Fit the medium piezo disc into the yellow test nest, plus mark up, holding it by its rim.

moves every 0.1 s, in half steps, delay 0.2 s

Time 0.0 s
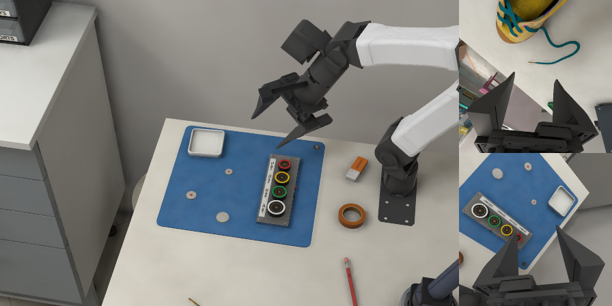C549 R513774507448585500440464571075 L480774360461592508547527416075

hold
R494500499504494500500
R483500497511484502460
R471500494521468500460
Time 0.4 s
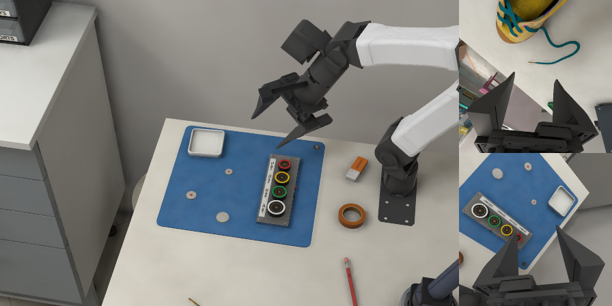C549 R513774507448585500440464571075 L480774360461592508547527416075

R458496489530452501474
R448494486537440503500
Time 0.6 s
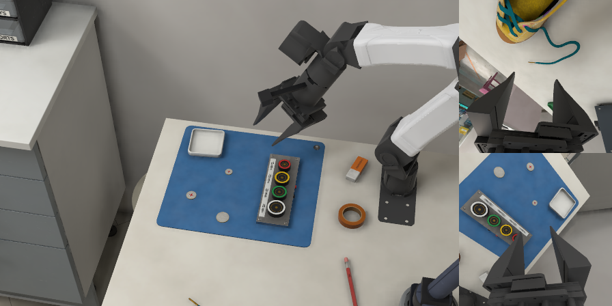C549 R511775506448586499435462566042 L480774360461592508546527416075

R445498484542432504500
R445502484543430502500
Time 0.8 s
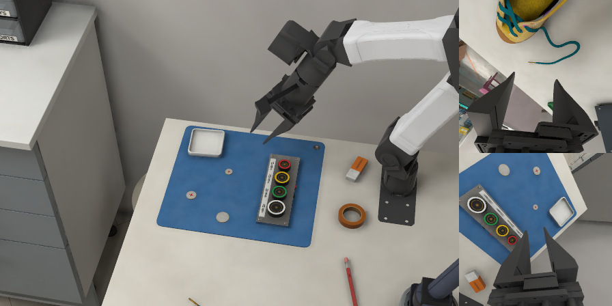C549 R507775505449586498425456549027 L480774360461592508546527416075

R446504482543430502500
R447504480545428503500
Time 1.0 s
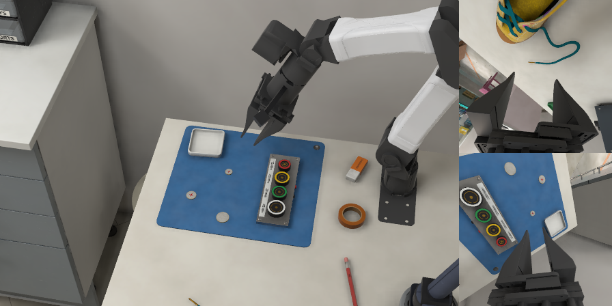C549 R503775503449586498416451524027 L480774360461592508547527416075

R448504479545428503500
R448506479544428505500
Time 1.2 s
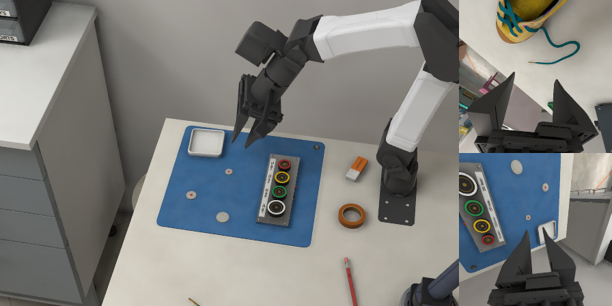C549 R498776501449586498414449497027 L480774360461592508547527416075

R448508479544430505500
R449510477544430505500
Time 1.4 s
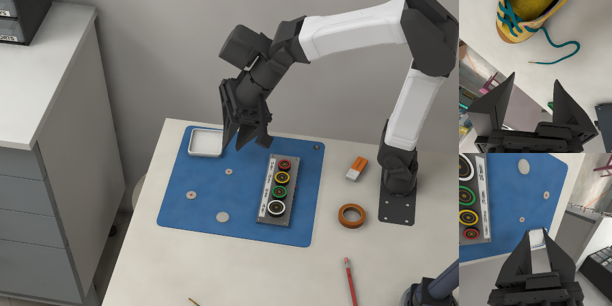C549 R493777498449586497419451468027 L480774360461592508546527416075

R448510474544430505500
R451512473543430506500
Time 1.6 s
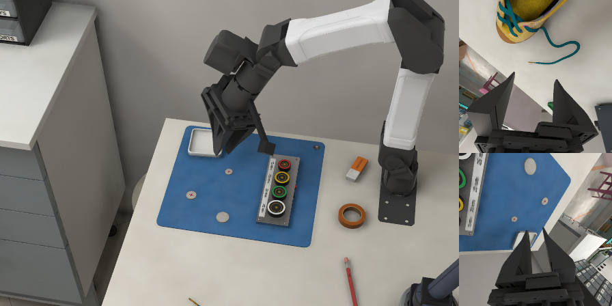C549 R489778496449586497430456444027 L480774360461592508547527416075

R451516473543430506500
R453520477541434505500
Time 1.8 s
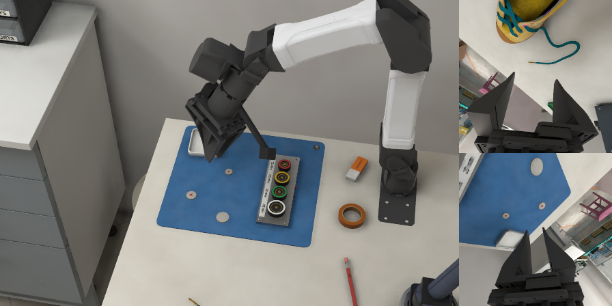C549 R485779493449586497446465423027 L480774360461592508546527416075

R455524478541436505500
R464534481536446505500
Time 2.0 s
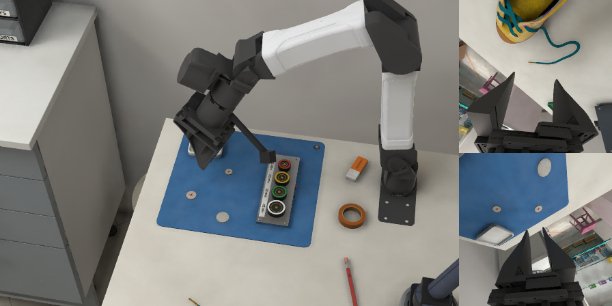C549 R481781491448585496467476409027 L480774360461592508547527416075

R475546483528454503500
R484548488521468500500
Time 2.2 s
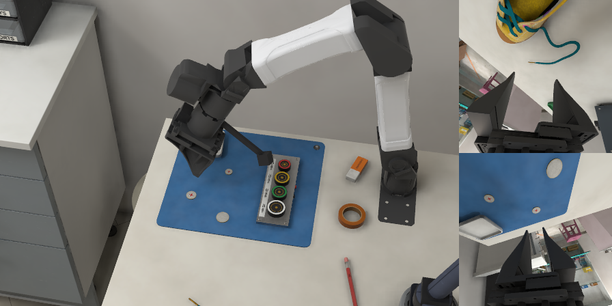C549 R478784489448585496487488402027 L480774360461592508546527416075

R489550491514480499500
R496548495510490499500
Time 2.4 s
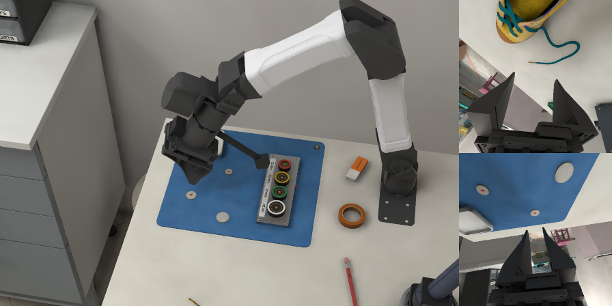C549 R475787487447585496501496400027 L480774360461592508547527416075

R501544498506494497500
R504534500
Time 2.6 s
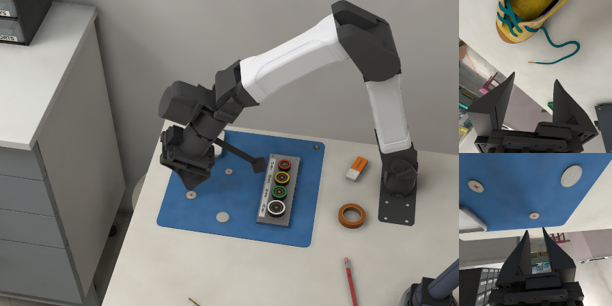C549 R474790486447584496506499400027 L480774360461592508546527416075

R503524502
R503518502
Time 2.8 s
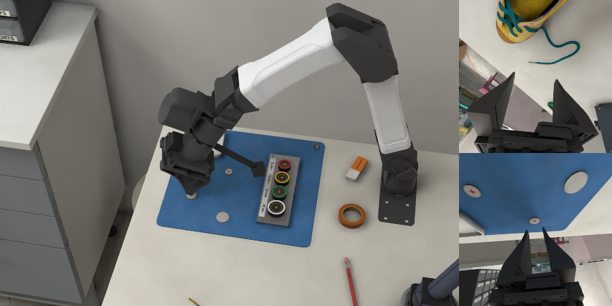C549 R474793486447585496508500400027 L480774360461592508547527416075

hold
hold
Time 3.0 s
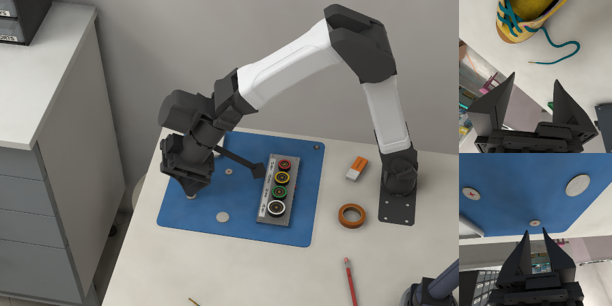C549 R474794486447585496508500400027 L480774360461592508546527416075

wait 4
R502522497
R503528495501498498500
R503530495
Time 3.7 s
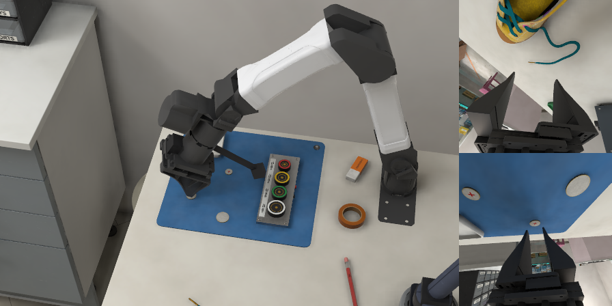C549 R474794486447585496508500400027 L480774360461592508547527416075

R504526498
R503522499
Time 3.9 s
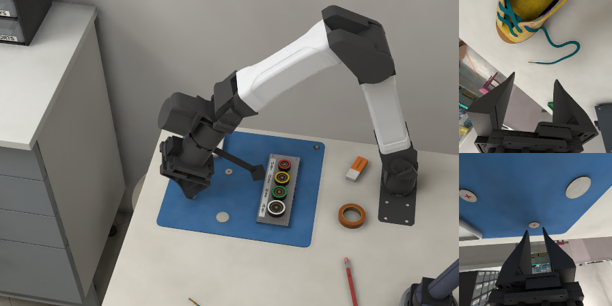C549 R474796485447585496508500400027 L480774360461592508547527416075

R503520499
hold
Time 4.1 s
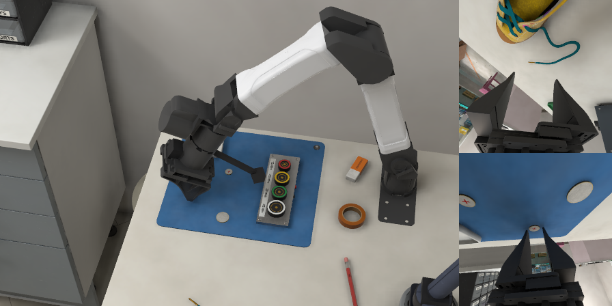C549 R474797485447585496508500400027 L480774360461592508547527416075

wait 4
R503520499499500497497
hold
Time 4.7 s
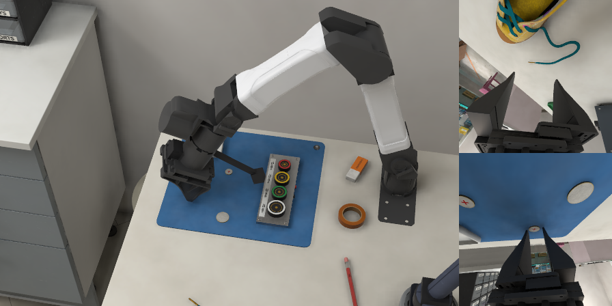C549 R474797485447585496508500400027 L480774360461592508547527416075

R504520498501500498496
hold
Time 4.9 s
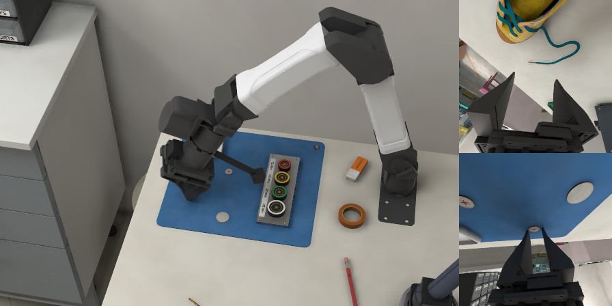C549 R474797485447585496508500400024 L480774360461592508547527416075

R504520500500500496500
R504520500500500496494
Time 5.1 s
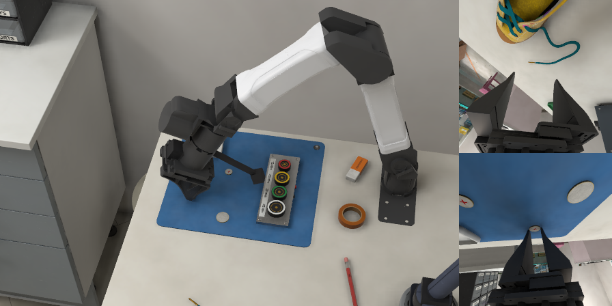C549 R473797485447584496508500400020 L480774360461592508547527416075

R505520499
hold
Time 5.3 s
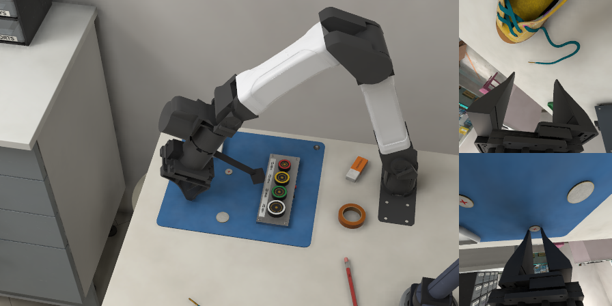C549 R473797485447584496508500400019 L480774360461592508547527416075

hold
R504494500
R509470501500502496507
R534452509502506492500
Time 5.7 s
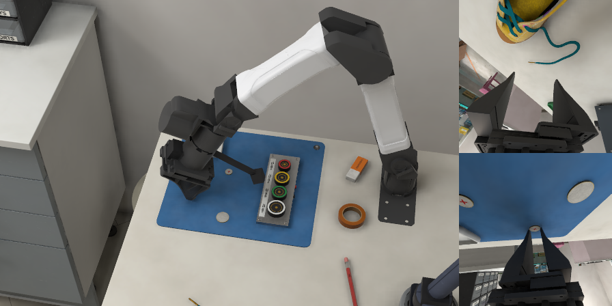C549 R473797485447584496508500400019 L480774360461592508547527416075

R560438521501508491500
R576432521501508494500
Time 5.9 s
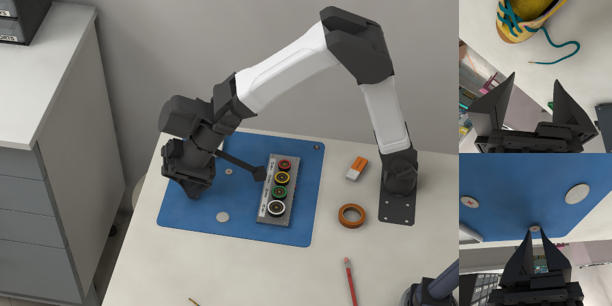C549 R476796486450587496508500400019 L480774360461592508547527416075

R586448520500508496500
R599468521501506491500
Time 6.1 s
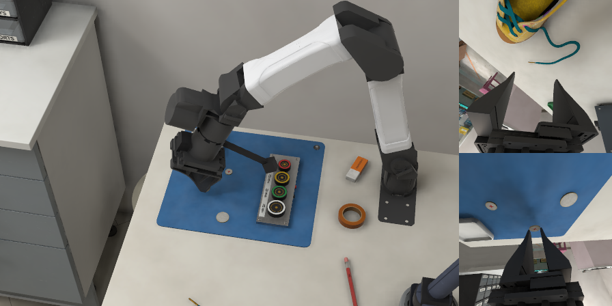C549 R482790487453588498506500400019 L480774360461592508547527416075

R607484523501506487500
R608492522501506487500
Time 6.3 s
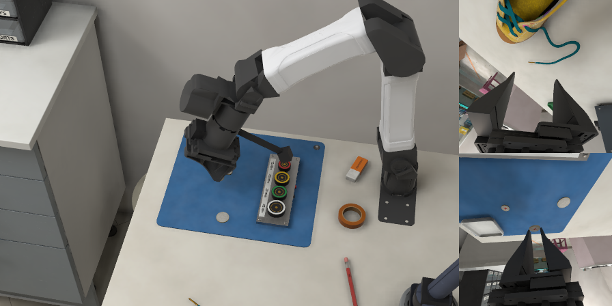C549 R490785489454589498504500400019 L480774360461592508546527416075

R609498520500506488500
R599508517501504491500
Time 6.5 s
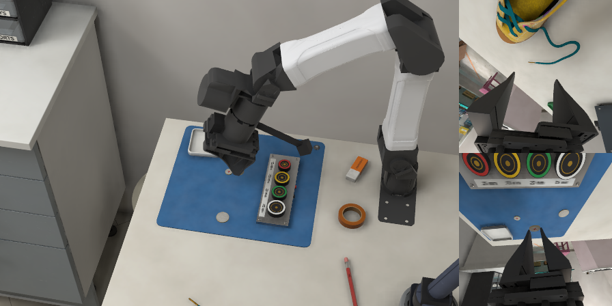C549 R500784491458591499502500400019 L480774360461592508547527416075

R585520513501502491500
R559530509499500495500
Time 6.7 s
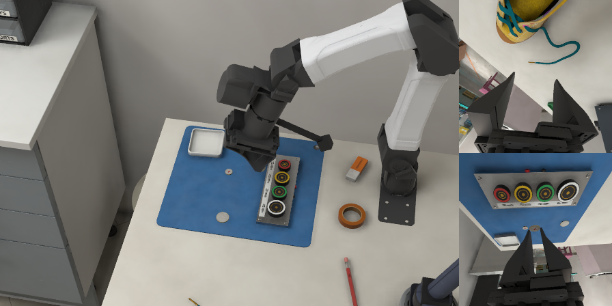C549 R510784492461592500500500400019 L480774360461592508547527416075

R533534508498500499500
R512530503499500502500
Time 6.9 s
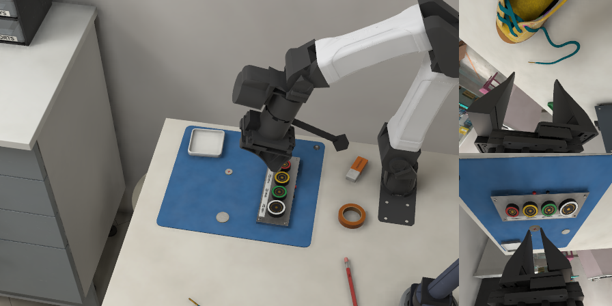C549 R517786493464593500500500400019 L480774360461592508546527416075

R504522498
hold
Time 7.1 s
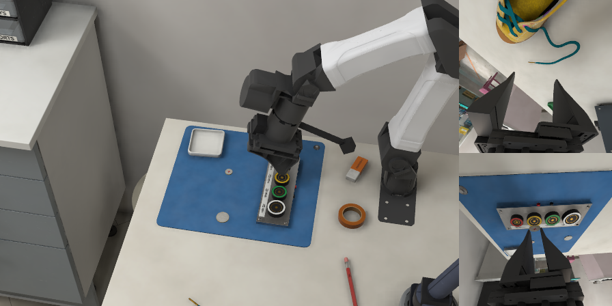C549 R520789494464593500499500400019 L480774360461592508547527416075

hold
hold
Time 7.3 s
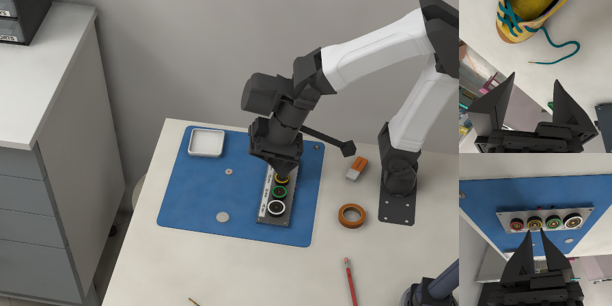C549 R520791494464593500500500400019 L480774360461592508547527416075

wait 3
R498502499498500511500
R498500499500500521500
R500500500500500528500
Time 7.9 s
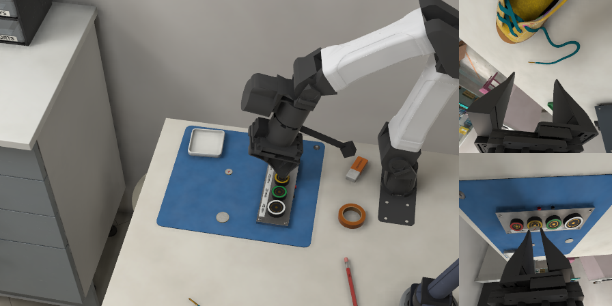C549 R520791494464593500500500400019 L480774360461592508547527416075

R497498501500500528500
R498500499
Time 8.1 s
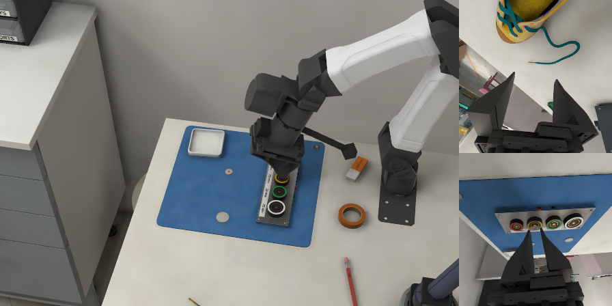C549 R520791494459591500500500400019 L480774360461592508547527416075

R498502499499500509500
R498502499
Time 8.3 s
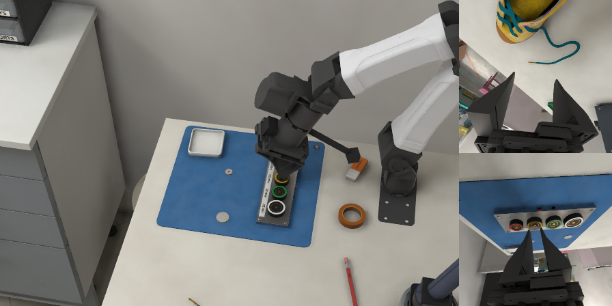C549 R520791494451587501499501400019 L480774360461592508546527416075

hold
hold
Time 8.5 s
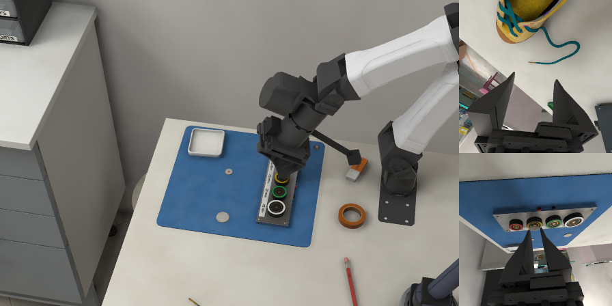C549 R520791494449586501499501400019 L480774360461592508546527416075

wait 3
R499508502500500500500
R501516503500500496500
R501516503
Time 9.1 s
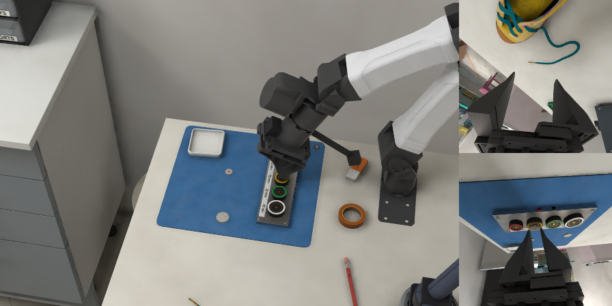C549 R520791494448586501499501400019 L480774360461592508547527416075

R501512503
R496506502
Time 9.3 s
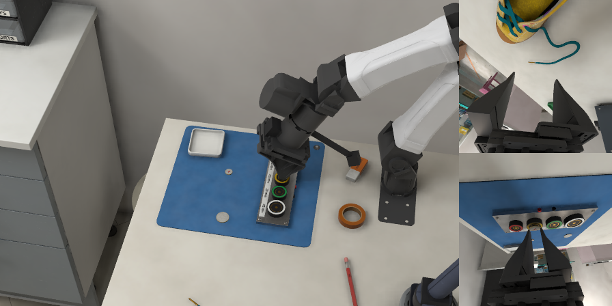C549 R520792494449586501499501400019 L480774360461592508547527416075

R495504501
R486500501499500502500
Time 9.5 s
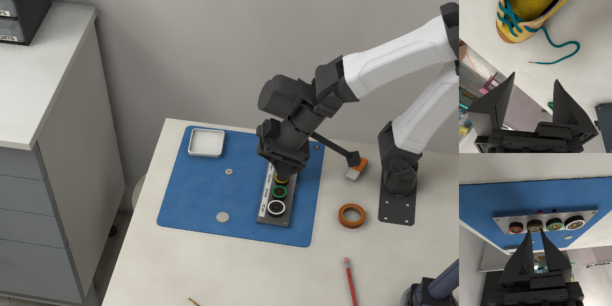C549 R520792494450587501499500400019 L480774360461592508547527416075

R477496500
R472496500500500504500
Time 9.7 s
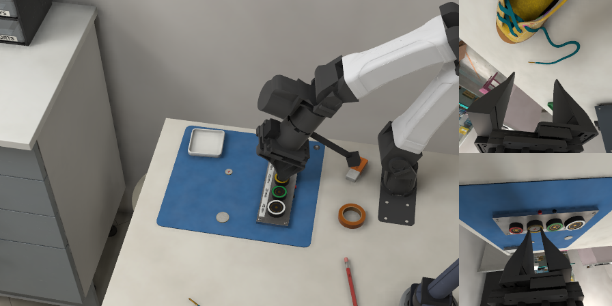C549 R520793494450587501499501400019 L480774360461592508547527416075

R475496499
R477496500
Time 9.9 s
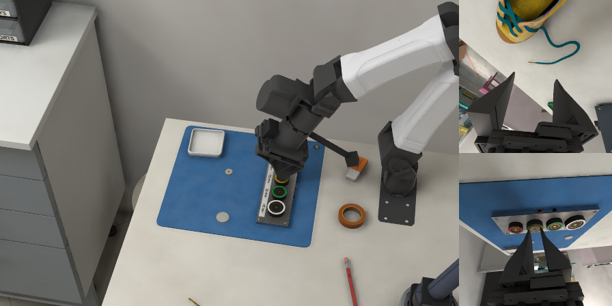C549 R519793494450587501499500400019 L480774360461592508547527416075

hold
hold
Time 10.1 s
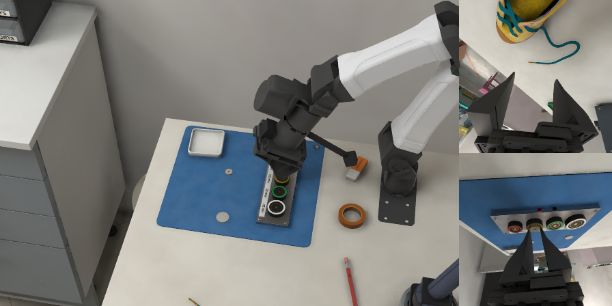C549 R518793494451587501499500400019 L480774360461592508546527416075

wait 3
R484498500500500504500
R492500502501500503510
R492500502501500503505
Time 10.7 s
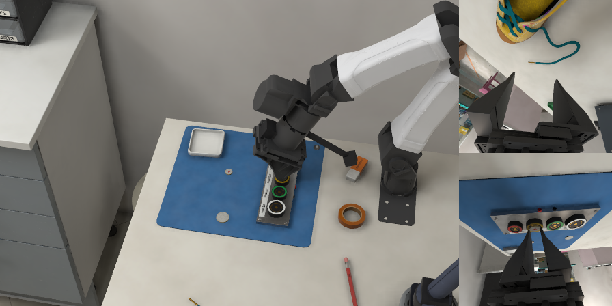C549 R518793494451587501499500400019 L480774360461592508547527416075

hold
R493502500
